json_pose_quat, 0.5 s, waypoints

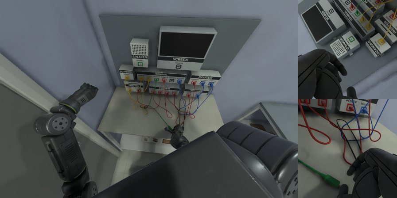R 298 -312 875, 39 11 -92, 27 -96 0, 10, tips 14 23 90, 15 56 92, 5 36 62, -9 34 55, -18 33 50. L 539 97 1265, 98 5 -18, -5 100 0, 14, tips 14 -21 90, 14 -58 91, 5 -37 62, -8 -34 55, -18 -33 50. Base. Head -25 52. Camera 120 -32 1603, 56 -26 -79, -42 -91 0
{"right": {"position": [0.298, -0.312, 0.875], "rotation": [0.029, -0.970, -0.135, -0.203], "gripper": 0.010, "thumb": [0.014, 0.023, 0.090], "index": [0.015, 0.056, 0.092], "middle": [0.005, 0.036, 0.062], "ring": [-0.009, 0.034, 0.055], "little": [-0.018, 0.033, 0.050]}, "left": {"position": [0.539, 0.097, 1.265], "rotation": [0.642, -0.021, 0.767, 0.016], "gripper": 0.014, "thumb": [0.014, -0.021, 0.090], "index": [0.014, -0.058, 0.091], "middle": [0.005, -0.037, 0.062], "ring": [-0.008, -0.034, 0.055], "little": [-0.018, -0.033, 0.050]}, "base": [0.000, 0.000, 0.000], "head": [-0.434, 0.908]}

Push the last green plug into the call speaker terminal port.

{"right": {"position": [0.329, -0.305, 0.855], "rotation": [0.019, -0.973, -0.096, -0.208], "index": [0.014, 0.055, 0.091], "little": [-0.017, 0.033, 0.050]}, "left": {"position": [0.540, 0.098, 1.265], "ring": [-0.008, -0.035, 0.054]}}
